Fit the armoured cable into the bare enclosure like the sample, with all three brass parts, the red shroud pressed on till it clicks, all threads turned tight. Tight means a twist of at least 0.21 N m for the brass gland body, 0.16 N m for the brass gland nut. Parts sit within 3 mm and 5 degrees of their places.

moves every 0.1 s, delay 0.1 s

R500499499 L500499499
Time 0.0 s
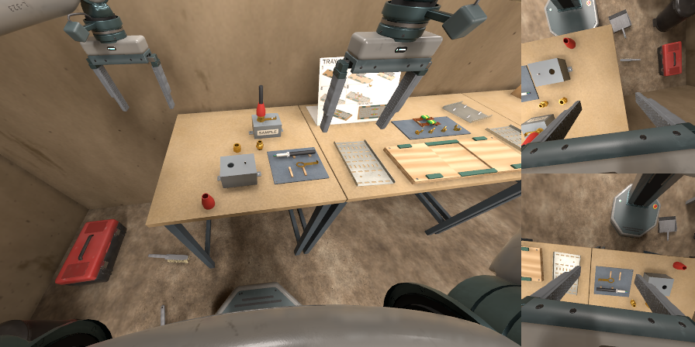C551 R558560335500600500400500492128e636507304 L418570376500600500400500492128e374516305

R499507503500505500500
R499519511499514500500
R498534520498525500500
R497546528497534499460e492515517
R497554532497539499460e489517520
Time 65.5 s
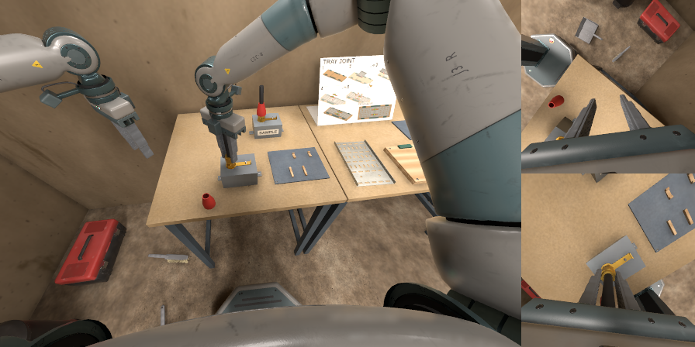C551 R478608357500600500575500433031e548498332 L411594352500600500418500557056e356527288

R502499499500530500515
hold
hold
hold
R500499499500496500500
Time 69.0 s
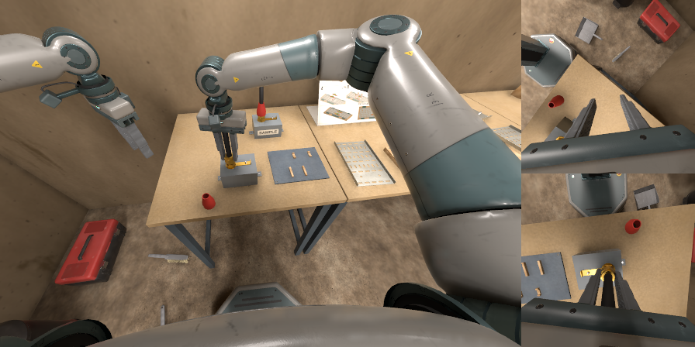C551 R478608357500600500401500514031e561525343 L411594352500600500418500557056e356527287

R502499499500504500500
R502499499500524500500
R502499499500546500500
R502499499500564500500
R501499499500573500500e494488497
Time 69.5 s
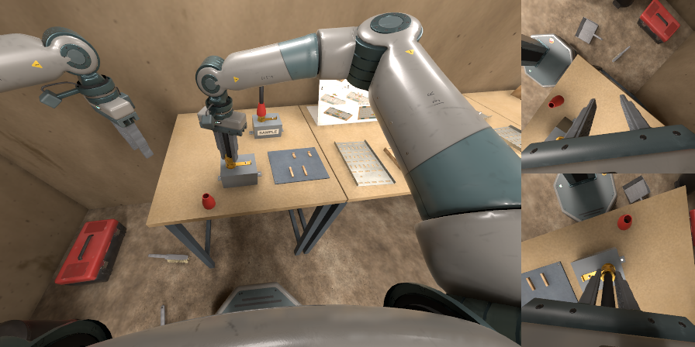C551 R478608357500600500413500549031e561524343 L411594352500600500418500557056e356527287

R501499499500576500500
R501499499500577500500
R501499499500577500500e493484495
R501499499500577500500
R501499499500577500500
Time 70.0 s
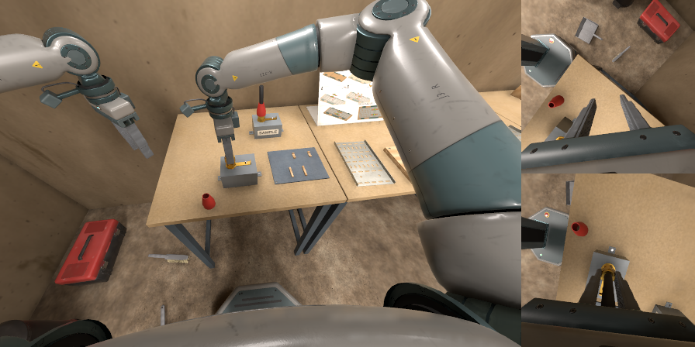C551 R478608357500600500497500600031e559518341 L411594352500600500418500557056e356527287

R501499499500577500500
R501499499500577500500e490482493
R501499499500578500500
R501499499500578500500
R501499499500577500500
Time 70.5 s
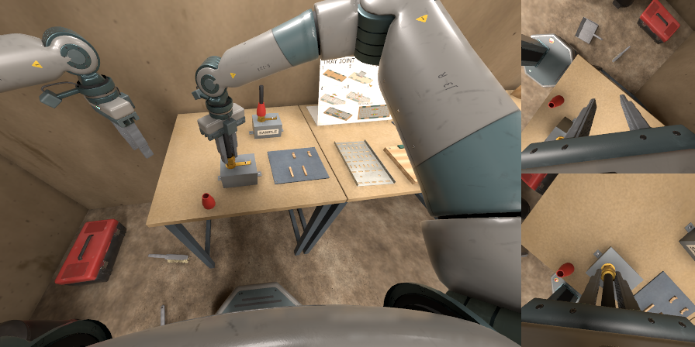C551 R478608357500600500585500552031e556510338 L411594352500600500418500557056e356527288

R502499499500577500500
R502499500500577500500e484478489
R502499500500577500500
R502499500500577500500
R502499499500577500500
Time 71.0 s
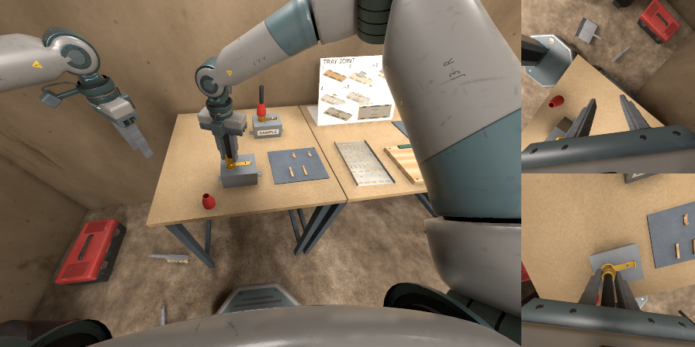C551 R478608357500600500592500462031e552503335 L411594352500600500418500557056e356527288

R502499500500574500500
R502499500500554500500
R502499500500532500515
hold
hold
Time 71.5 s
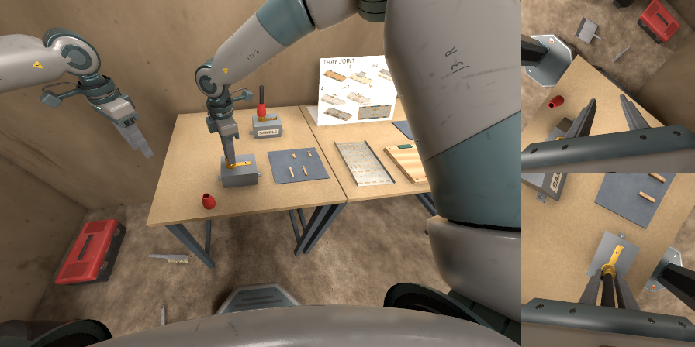C551 R478608357500600500538500407046e546495330 L411594352500600500418500557056e356527288

hold
R500499498500496500500
R500499498500476500500
R501499498500454500500
R501499499500436500500
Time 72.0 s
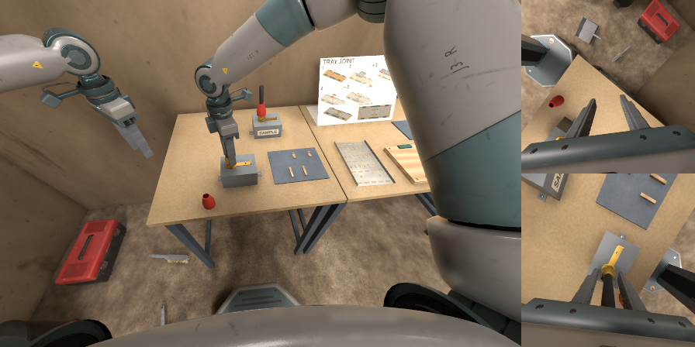C551 R478608357500600500554500416046e547497331 L411594352500600500418500557056e356527288

R502499499500427500500
R501499499500424500500
R501499499501423500500
R501499499501423500500e512524512
R501499499500423500500
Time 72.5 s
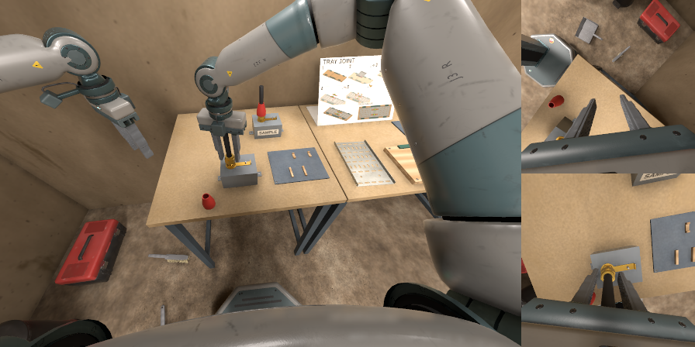C551 R478608357500600500600500491046e552504336 L411594352500600500418500557056e356527287

R501499500500423500500
R501499499500423500500
R501500500500423500500e508521508
R501499499500423500500
R501499499500423500500
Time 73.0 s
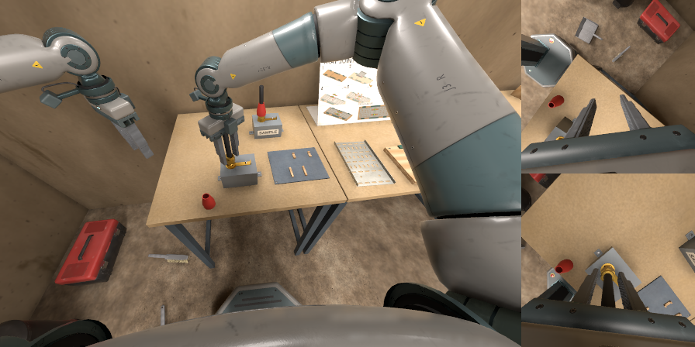C551 R478608357500600500558500582046e557513339 L411594352500600500418500557056e356527287

R501499499500423500500
R501500499500423500500
R501499499500423500500e503520506
R502499499500423500500
R501499499500423500500
